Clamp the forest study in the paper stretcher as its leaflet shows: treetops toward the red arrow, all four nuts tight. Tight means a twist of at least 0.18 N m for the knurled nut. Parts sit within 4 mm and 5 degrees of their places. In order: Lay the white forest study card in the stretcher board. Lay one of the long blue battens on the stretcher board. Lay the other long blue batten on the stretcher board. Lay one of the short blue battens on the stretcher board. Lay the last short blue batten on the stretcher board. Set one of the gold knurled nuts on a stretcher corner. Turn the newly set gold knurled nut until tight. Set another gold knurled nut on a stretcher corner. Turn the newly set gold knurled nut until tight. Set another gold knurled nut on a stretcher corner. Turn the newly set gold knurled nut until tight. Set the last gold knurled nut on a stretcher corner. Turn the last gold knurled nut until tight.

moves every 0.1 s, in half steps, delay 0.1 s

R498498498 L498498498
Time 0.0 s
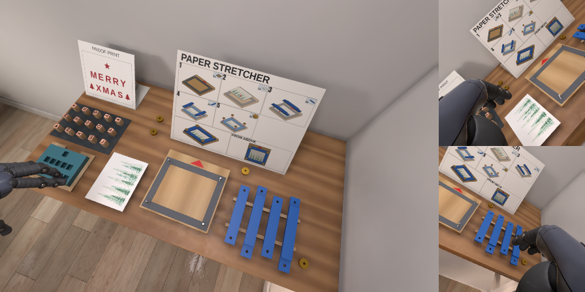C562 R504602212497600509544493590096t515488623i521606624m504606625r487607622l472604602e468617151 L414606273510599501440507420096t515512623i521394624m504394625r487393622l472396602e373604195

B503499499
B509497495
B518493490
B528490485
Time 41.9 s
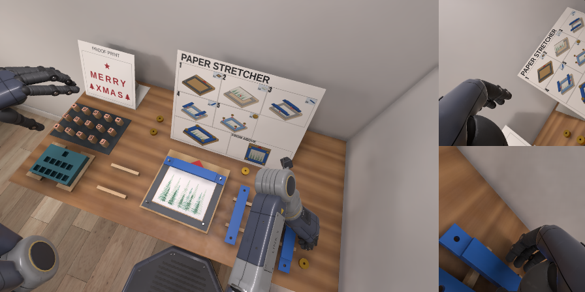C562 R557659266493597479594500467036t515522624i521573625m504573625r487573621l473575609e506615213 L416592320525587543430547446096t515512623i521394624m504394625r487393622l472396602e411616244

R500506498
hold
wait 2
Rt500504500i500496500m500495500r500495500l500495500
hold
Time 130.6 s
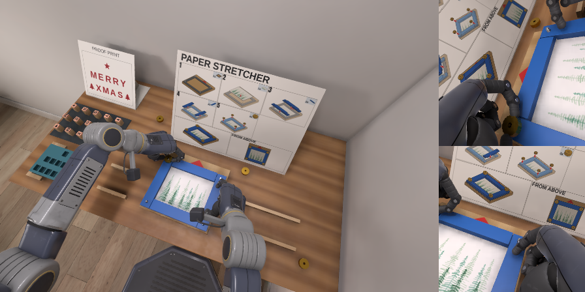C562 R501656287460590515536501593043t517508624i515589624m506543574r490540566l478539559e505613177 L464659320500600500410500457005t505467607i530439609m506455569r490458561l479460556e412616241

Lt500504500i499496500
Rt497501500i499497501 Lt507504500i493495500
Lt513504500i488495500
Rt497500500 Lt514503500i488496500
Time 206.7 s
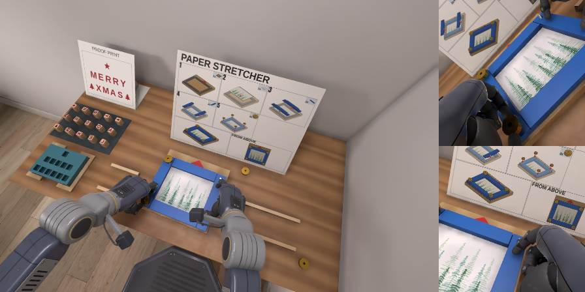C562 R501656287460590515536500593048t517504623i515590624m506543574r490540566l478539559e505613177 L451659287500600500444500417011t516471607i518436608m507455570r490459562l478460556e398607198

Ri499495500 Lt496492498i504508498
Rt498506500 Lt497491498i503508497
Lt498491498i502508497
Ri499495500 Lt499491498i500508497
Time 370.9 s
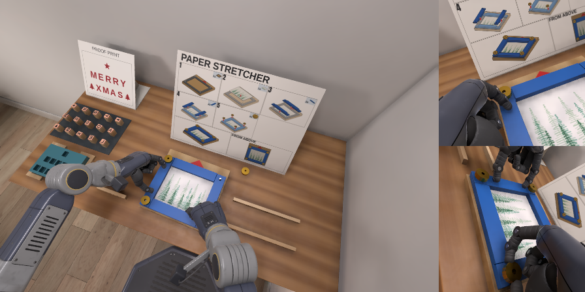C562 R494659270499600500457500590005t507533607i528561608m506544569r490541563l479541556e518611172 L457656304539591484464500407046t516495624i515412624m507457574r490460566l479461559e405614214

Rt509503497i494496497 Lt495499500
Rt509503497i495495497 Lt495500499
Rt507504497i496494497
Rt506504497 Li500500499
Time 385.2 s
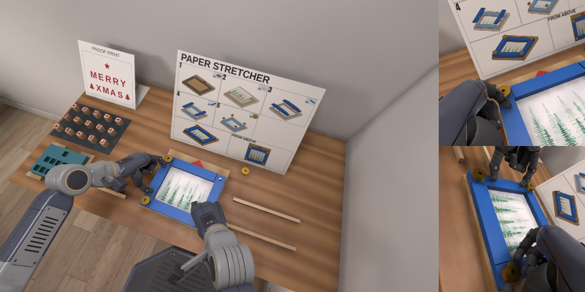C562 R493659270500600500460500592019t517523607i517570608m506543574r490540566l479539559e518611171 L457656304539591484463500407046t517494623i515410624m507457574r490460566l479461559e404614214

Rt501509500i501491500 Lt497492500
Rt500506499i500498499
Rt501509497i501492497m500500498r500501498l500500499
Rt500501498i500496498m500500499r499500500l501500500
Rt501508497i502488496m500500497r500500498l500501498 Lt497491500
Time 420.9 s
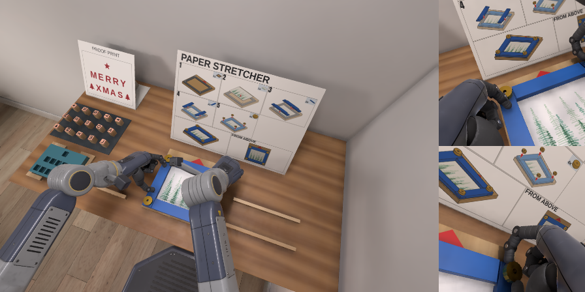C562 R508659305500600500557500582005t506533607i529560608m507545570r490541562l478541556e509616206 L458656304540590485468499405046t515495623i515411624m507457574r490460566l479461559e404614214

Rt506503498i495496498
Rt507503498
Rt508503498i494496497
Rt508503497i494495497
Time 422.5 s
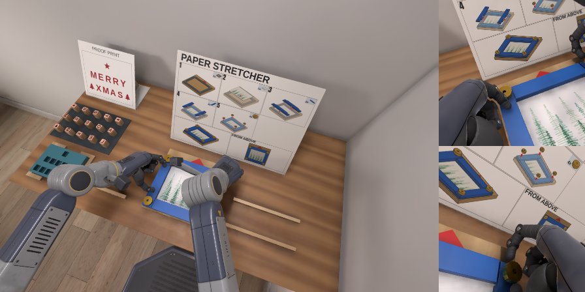C562 R508659305500600500557500582012t505529606i530565608m507545570r490541562l478541556e509616206 L458656304540590485468499405046t515494623i515411624m507457574r490460566l479461559e404614214

Rt505508499i495492498 Li500498501
Rt506506499
Rt506504499i496495498
Ri496496497
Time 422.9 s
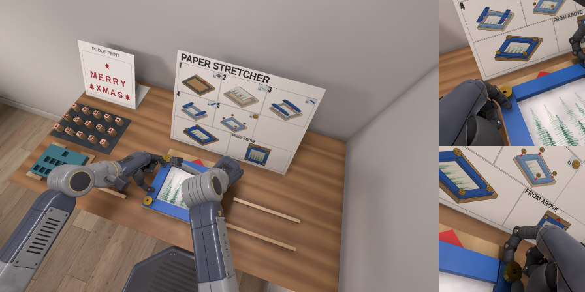C562 R508659305500600500557500582005t506533607i529561609m507545570r490541562l478541556e509616206 L458656304540590486468499405046t515494624i515411625m507457574r490460566l479461559e404614214

Rt507503498i495496497
Rt507503497i494496497 Lt495506499i499497499
Rt508503497i494495497
Rt508503497i495494497
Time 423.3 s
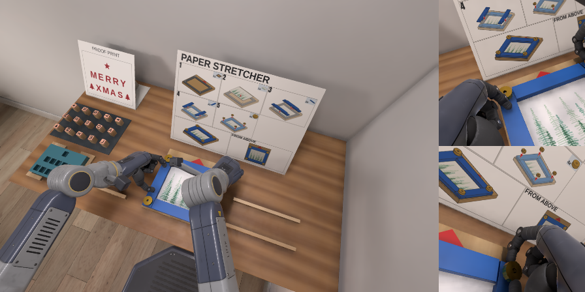C562 R508659305500600500557500582007t510532607i525563609m507545570r490541562l478541556e509616206 L458656304540590486468499405046t515494624i515411625m507457574r490460566l479461559e404614214

Rt507503497i495494497 Lt496506500
Rt506504497
Rt503498499i498499499
Rt501497499i500503499
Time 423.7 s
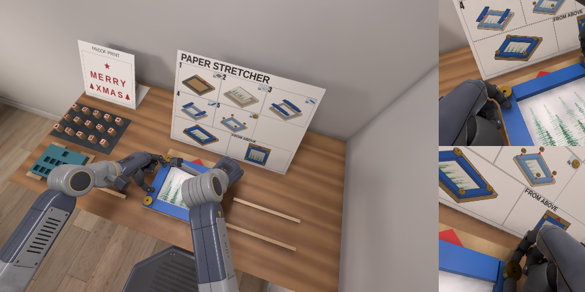C562 R508659305500600500557500582010t517530607i518565609m507545570r490541562l478541556e509616206 L458656304540590485468499405046t515495623i515411624m507457574r490460566l479461559e404614214

Rt500496500i500504500 Lt497506500
Rt497498500i503503500
Rt492500500i508500500 Lt497506499
Rt488502500i512497500
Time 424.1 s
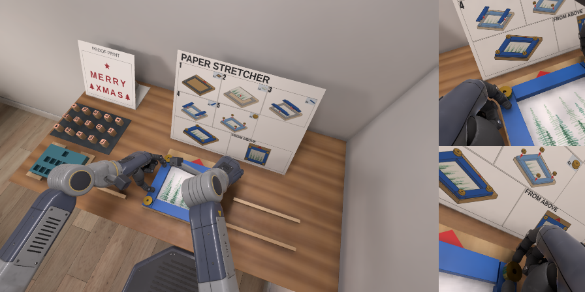C562 R508659305500600500557500582016t517526606i518569608m507545570r490541562l478541556e509616206 L458656304540590485468499405046t515495624i515411624m507457574r490460566l479461559e404614214

Rt488503500i511495500
Rt493504500i505494500 Lt496506500i499497500
Rt500506499i499493499 Lt497506500
Rt505508499i496492498 Lt496505500
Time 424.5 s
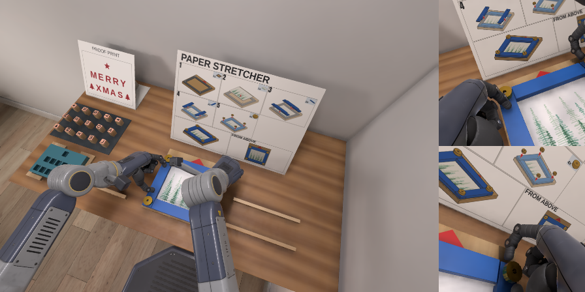C562 R508659305500600500557500582011t504529606i531564608m507545570r490541562l478541556e509616206 L458656304540590485468499405046t515495623i515411624m507457574r490460566l479461559e404614214

Rt506507499i495493498
Rt505505499i496495498
Rt506504498i496496498 Li499496500
Ri495496498
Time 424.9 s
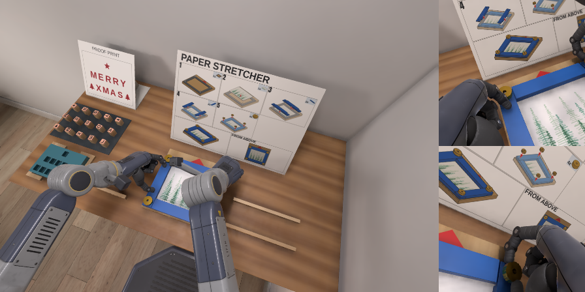C562 R508659305500600500557500582005t506533607i528561609m507545570r490541562l478541556e509616206 L458656304540590485468499405046t515495623i515411624m507457574r490460566l479461559e404614214

Rt507503498
Rt508503498i495496497
Rt509503497i495495497 Lt495505499
Rt508503497i494494497
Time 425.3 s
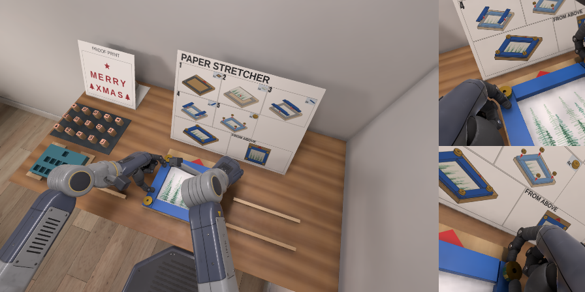C562 R507659305500600500557500582007t510532607i525564609m507545570r490541562l478541556e509616206 L458656304540590485468499405046t515495623i515411624m507457574r490460566l479461559e404614214

Rt507504497
Rt503498499i497499499 Lt496505500
Rt502497499i499501499 Lt497505500
Rt501497499i500504499 Lt497504500
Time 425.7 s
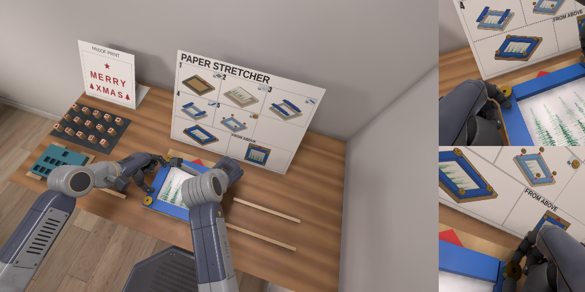C562 R508659305500600500557500582011t517530607i518565609m507545570r490541562l478541556e509616206 L458656304540590486468499405046t515495623i515410624m507457574r490460566l479461559e404614214

Rt499498499i502503499 Li499497500
Rt494499500i506501500
Rt489501500i510498500
Rt487502500i512495500
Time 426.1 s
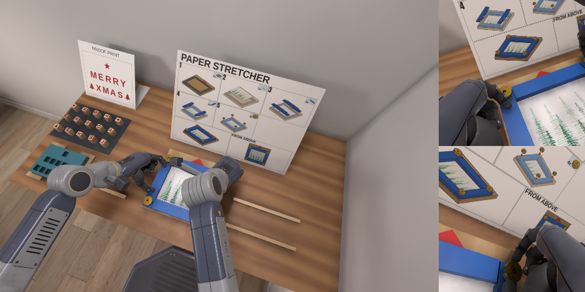C562 R508659305500600500557500582015t516527606i520569608m507545570r490541562l478541556e509616206 L458656304540590486468499405046t515495623i515411624m507457574r490460566l479461559e404614214

Rt491504500i508495500
Rt498505500i502494500
Rt503508499i496493498 Lt496503499
Rt505508499i495492498
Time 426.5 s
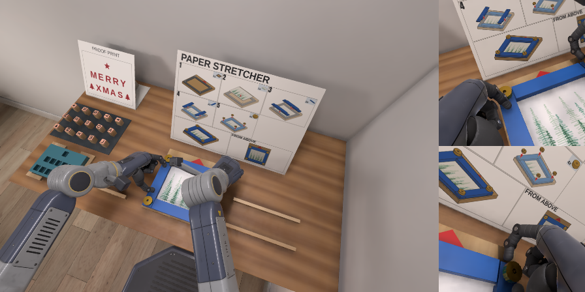C562 R508659305500600500557500582009t504530606i531563608m507545570r490541562l478541556e509616206 L458656304540590486468499405046t515495623i515411624m507457574r490460566l479461559e404614214

Rt505505499 Lt496503500
Rt505504499i496495498 Lt497502500
Rt506504498 Li500498500
Rt507504498i495496497 Lt496502500
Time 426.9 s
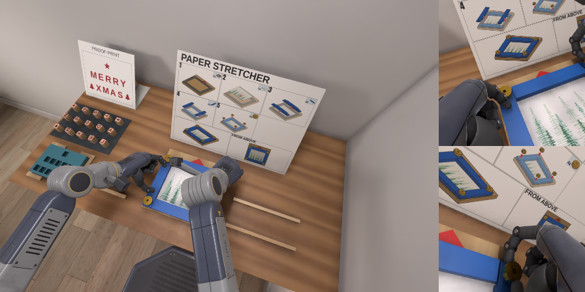C562 R507659305500600500557500582005t506533607i529561609m507545570r490541562l478541556e509616206 L458656304540590486468499405046t515494623i515410624m507457574r490460566l479461559e404614214

Rt508503497i494496497 Lt497502500
Rt509503497i494496497 Li499498500
Rt508503497i494494497 Lt497502500
Rt507503497i496493497 Lt497501500i499499500
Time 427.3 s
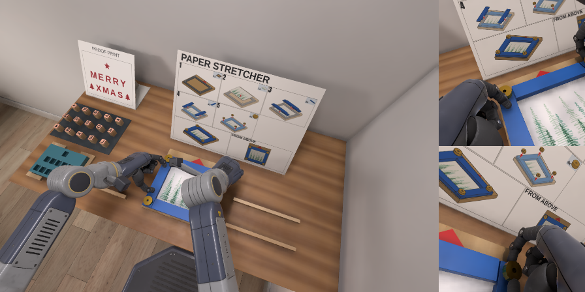C562 R507659305500600500557500582008t512532607i523565609m507545570r490541562l478541556e509616206 L458656304540590486468499405046t515494623i515410624m507457574r490460566l479461559e404614214

Ri497493497
Rt502498499i498500499
Rt501496499i499503499
Rt500496500i501504500 Li499499500
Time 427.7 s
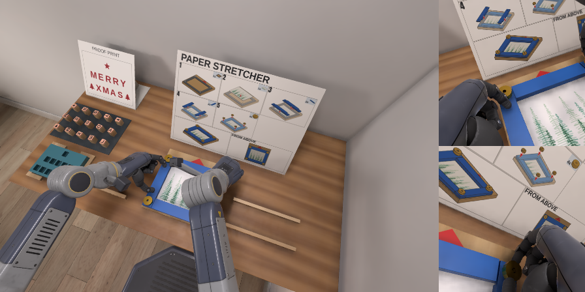C562 R508659305500600500557500582011t518530607i517565609m507545570r490541562l478541556e509616206 L458656304540590486468500405046t515494623i515410624m507457574r490460566l479461559e404614214

Rt496498500i504502500
Rt491500500i509499500
Rt487503500i512496500 Li499500500
Rt489503500i510495500 Lt497500500
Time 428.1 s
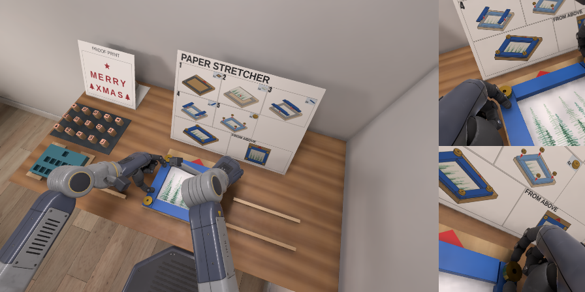C562 R507659305500600500557500582016t514526606i522568608m507545570r490541562l478541556e509616206 L458656304540590486468499405046t515494623i515410624m507457574r490460566l479461559e404614214

Rt495505500i504495500
Rt501507499i498493498
Rt505509499i495492498 Lt497500501i499500501
Rt506506499
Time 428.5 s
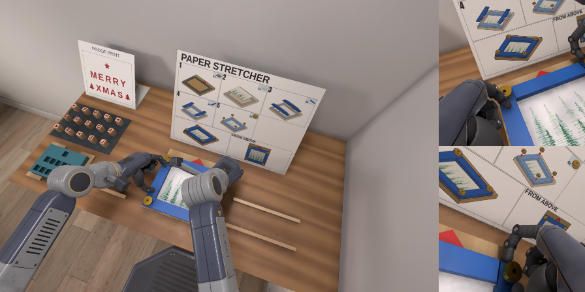C562 R508659305500600500557500582007t505532606i530562608m507545570r490541562l478541556e509616206 L458656304540590486468499405046t515494623i515410624m507457574r490460566l479461559e404614214

Ri496495498 Li499501501
R500502500t506503499 Lt496500500
Rt506503498i495496497 Lt497500500
Rt507503498i494496498 Lt497501500i499500500
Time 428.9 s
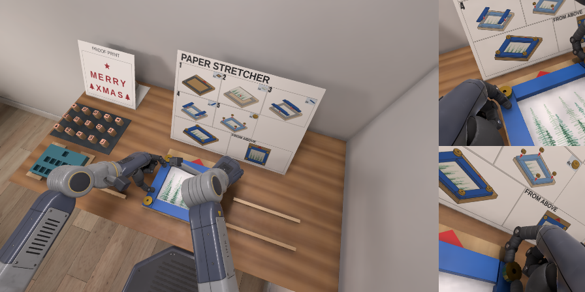C562 R508659305500600500557500582005t507533607i528561609m507545570r490541562l478541556e509616206 L458656304540590486468500405046t515494623i515411625m507457574r490460566l479461559e404614214

Rt508503497i494496497
Rt509503497i495495497
Rt508503497i496494497 Lt497502500i499501499
Ri497493497
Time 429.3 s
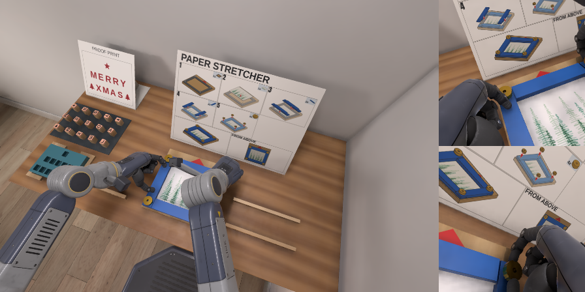C562 R507659305500600500557500582008t513532607i522565609m507545570r490541562l478541556e509616206 L458656304540590486468500405046t515494623i515410625m507457574r490460566l479461559e404614214

Rt502498500i497499500
Rt502497500i499502500 Lt497503500
Rt501496500i500504500
Rt498497499i502503499
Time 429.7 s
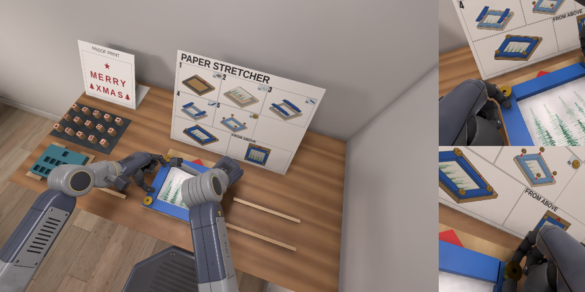C562 R508659305500600500557500582012t517529607i517566609m507545570r490541562l478541556e509616206 L458656304540590485468499405046t515495623i515410623m507457574r490460566l479461559e404614214

Rt493499500i507501500 Li499501501
Rt488502500i511497500
Rt488503500i512495500
Rt492504500i506494500
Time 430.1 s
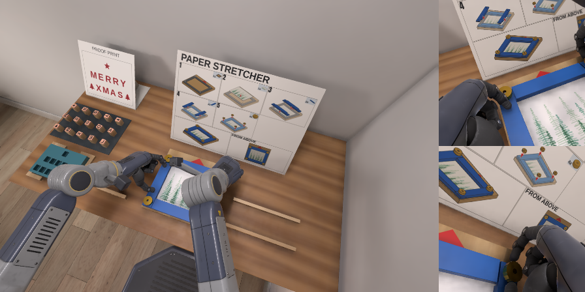C562 R508659305500600500557500582015t511527607i524568609m507545570r490541562l478541556e509616206 L458656304540590486468499405046t515495623i515411624m507457574r490460566l479461559e404614214

Rt499506499i500494499
Rt504508499i496492498 Lt497503500i499500500
Rt505508498i495492497
Rt505505499i496495498
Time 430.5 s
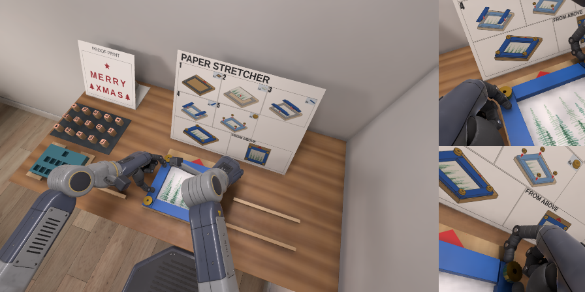C562 R507659305500600500557500582006t505532606i529561608m507545570r490541562l478541556e509616206 L458656304540590486468499405046t515495623i515411624m507457574r490460566l479461559e404614214

Rt506504499
Rt507504498i496496498
Rt507504498i495496498
Rt508503497i494496497
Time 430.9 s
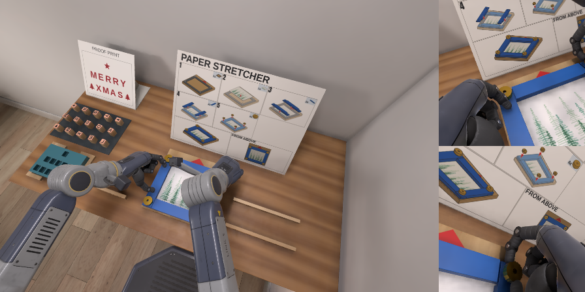C562 R507659305500600500557500582006t507532607i528561609m507545570r490541562l478541556e509616206 L458656304540590486468499405046t515495623i515411624m507457574r490460566l479461559e404614214

Rt509503497i494495497 Li499500500
Rt509503497i495494497
Ri496493497
Rt506504497
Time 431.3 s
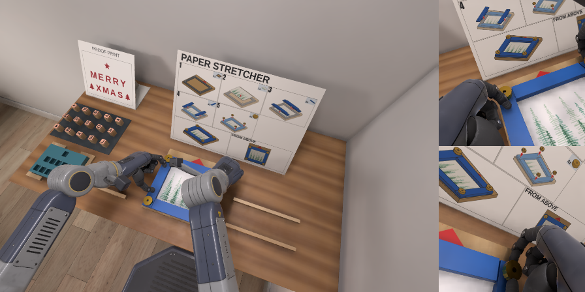C562 R508659305500600500557500582009t514531607i521565609m507545570r490541562l478541556e509616206 L458656304540590486468499405046t515495623i515411624m507457574r490460566l479461559e404614214

Rt502498499i498500499
Rt501496499i500504499
Rt499497500
Rt495498500i505502500 Lt497504500
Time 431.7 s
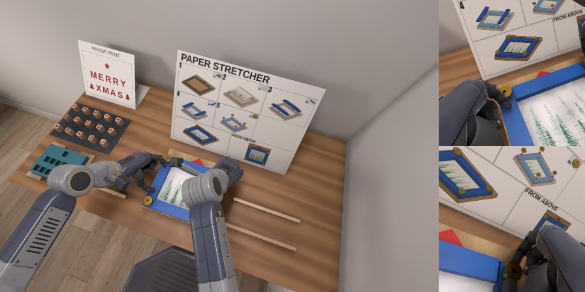C562 R508659305500600500557500582013t518528606i517567608m507545570r490541562l478541556e509616206 L458656304540590485468499405046t515495623i515411624m507457574r490460566l479461559e404614214

Rt490501500i510499500
Rt487503500i512496500 Li499499500
Rt490504500i509495500
Rt496505500i503494500
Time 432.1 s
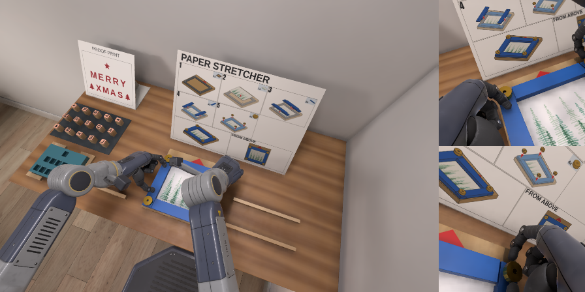C562 R507659305500600500557500582014t509527606i527567608m507545570r490541562l478541556e509616206 L458656304540590485468499405046t515495623i515411624m507457574r490460566l479461559e404614214

Rt502507499i497492499 Li500499501
Rt505508499i495491498
Rt506505499i496494498
hold
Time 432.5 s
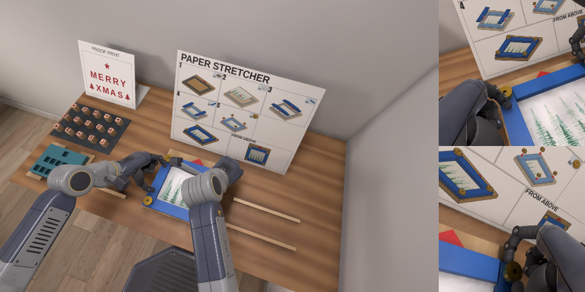C562 R507659305500600500557500582005t505533606i529560608m507545570r490541562l478541556e509616206 L458656304540590486468499405046t516495623i515411624m507457574r490460566l479461559e404614214

Rt506504498i496496498 Li499498500
Rt507503498i495496498
Rt508503498i494497498
Rt508503497i494496497 Li499498499
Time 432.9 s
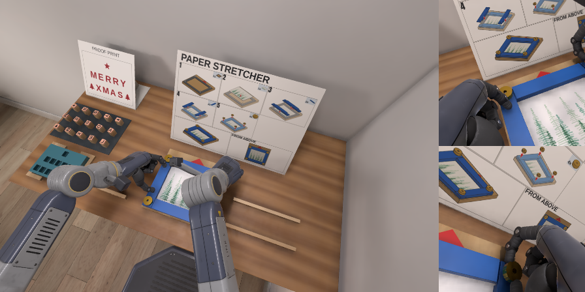C562 R507659305500600500557500582006t508533607i527562609m507545570r490541562l478541556e509616206 L458656304540590486468500405046t516495624i515411625m507457574r490460566l479461559e404614214

Rt508503497i494495497
Rt507503497i495494497 Lt497505500
Rt506504497
Rt502498499i498499499
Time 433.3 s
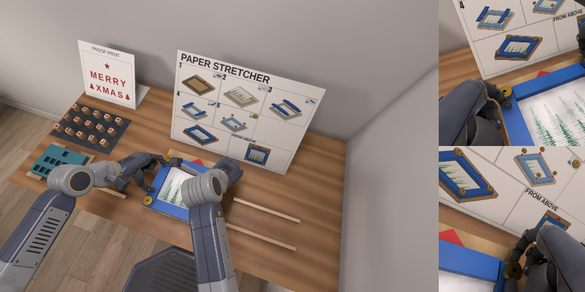C562 R507659305500600500557500583009t515531607i519565609m507545570r490541562l478541556e509616206 L458656304540590485468499405046t516495624i515411624m507457574r490460566l479461559e404614214

Rt501497499i499503499
Rt501496499i500504499
Rt497498500i503503500
Rt492500500i508500500 Lt497506499
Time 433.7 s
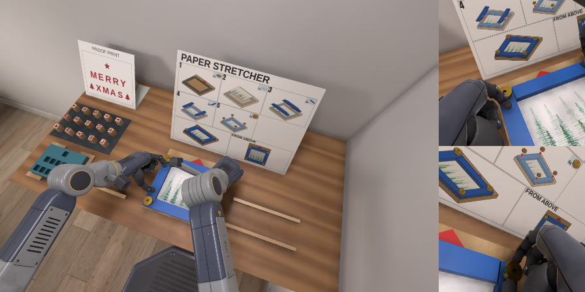C562 R508659305500600500557500582014t518527606i517568608m507545570r490541562l478541556e509616206 L458656304540590485468499405046t516495624i515411624m507457574r490460566l479461559e404614214

Rt488502500i512497500
Rt488503500i511495500
Rt494504500i506494500 Lt496504500i498498501
Rt500506499i499493499
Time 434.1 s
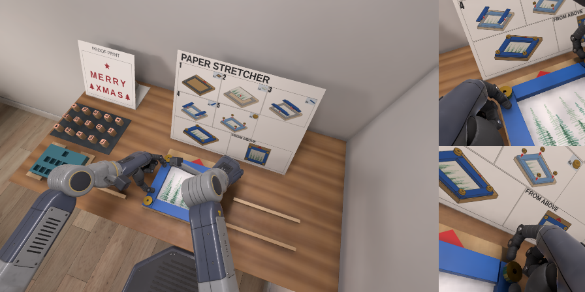C562 R508659305500600500557500582013t506528606i529566608m507545570r490541562l478541556e509616206 L458656304540590486468499405048t516496623i515411624m507457574r490460566l479461559e404614214

Rt505508499i496492498
Rt506507499i495493498 Lt496503500
Rt505505499i496495498
Rt505504499 Lt497503500
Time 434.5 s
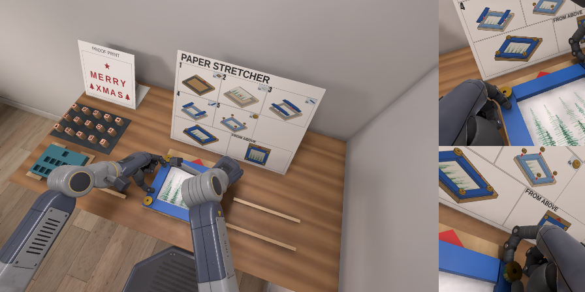C562 R507659305500600500557500582005t506533606i529560608m507545570r490541562l478541556e509616206 L458656304540590486468500405047t515496624i515411625m507457574r490460566l479461559e404614214

Rt506504498i495496497
Rt507503498i494496498 Li499498499
Rt508503497i494496497
Rt508503497i494495497
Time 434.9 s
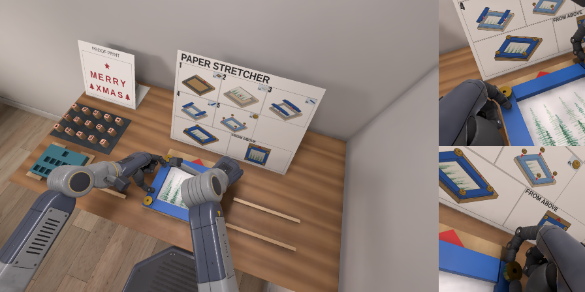C562 R507659305500600500556500583007t509532607i526563609m507545570r490541562l478541556e509616206 L458656304540590486468500405047t516496624i515411625m507457574r490460566l479461559e404614214

Rt508503497i495494497
Ri496493497
Rt503498499i498499499
Rt501498499i499501499 Li500498500
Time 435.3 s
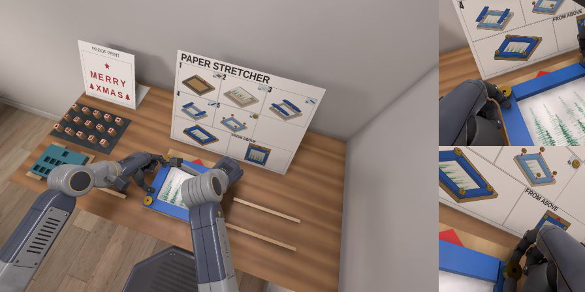C562 R508659305500600500557500582010t517530607i518565609m507545570r490541562l478541556e509616206 L458656304540590485468499405047t516496624i515410624m507457574r490460566l479461559e404614214

Rt501497499i500504499
R500500500t499497500i502503500 Lt497504499
Rt494499500i506501500 Li499498500
Rt489501500i510498500
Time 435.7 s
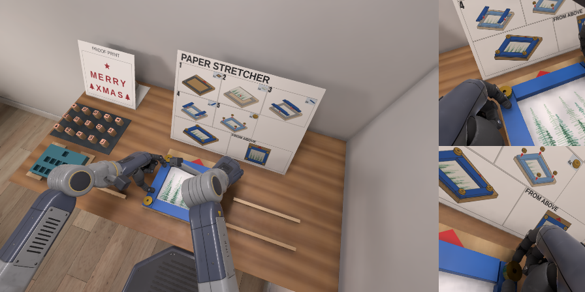C562 R508659305500600500557500582015t518527606i518568608m507545570r490541562l478541556e509616206 L458656304540590485468499405047t516496624i515410624m507457574r490460566l479461559e404614214

Rt487503500i511495500 Lt495504500
Rt491504500i508495500
Rt497505500i502494500
Rt503507499i497493498 Lt495503500i499498501
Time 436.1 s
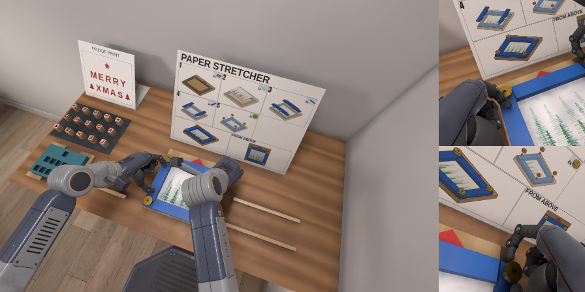C562 R508659305500600500557500582011t505529606i530565608m507545570r490541562l478541556e509616206 L458656304540590485468499405048t516496623i515411624m507457574r490460566l479461559e404614214

Rt505508499i495492498
Rt506505499
Ri496495498 Li499498500
Rt506503498i495496497
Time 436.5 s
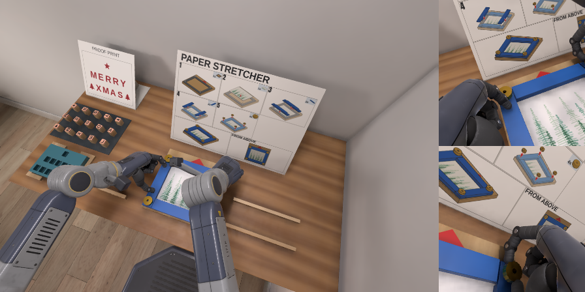C562 R508659305500600500557500582004t506533607i529560609m507545570r490541562l478541556e509616206 L458656304540590486468500405047t515496624i515411625m507457574r490460566l479461559e404614214

Rt507503498i495496497
Rt508503497i495496497
Rt508503497i494495497
Rt508503497i494494497
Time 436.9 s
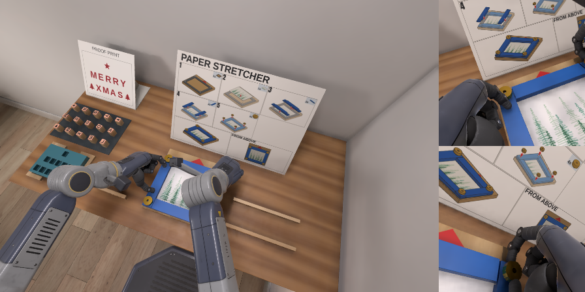C562 R508659305500600500557500582007t510532607i525563609m507545570r490541562l478541556e509616206 L458656304540590486468499405047t515496624i515411624m507457574r490460566l479461559e404614214

Rt507503497
Ri498493497
Rt502498499i498500499
Rt501496499i499503499
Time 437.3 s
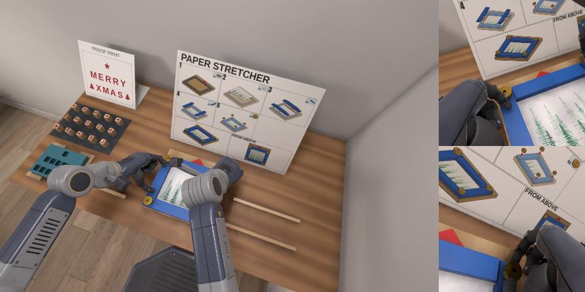C562 R508659305500600500557500582010t517530607i518565609m507545570r490541562l478541556e509616206 L458656304540590486468499405047t515496624i515411624m507457574r490460566l479461559e404614214

Ri500504500 Li499498499
Rt496498500i504502500
Rt491500500i509499500 Li500498499
Rt487502500i512496500 Lt495504500
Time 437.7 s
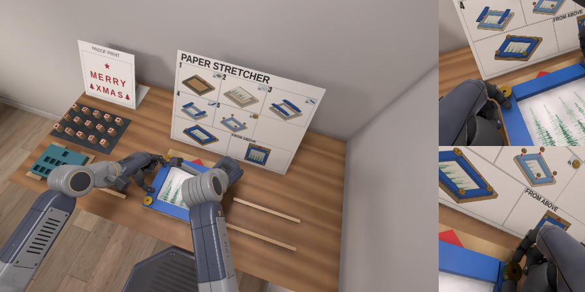C562 R508659305500600500557500582016t517526606i518569609m507545570r490541562l478541556e509616206 L458656304540590485468499405047t515496624i515411624m507457574r490460566l479461559e404614214

Rt489503500i510495500
Rt495505500i504495499
Rt501507500i498493499 Lt495504499
Rt505509499i495492498 Li499499501
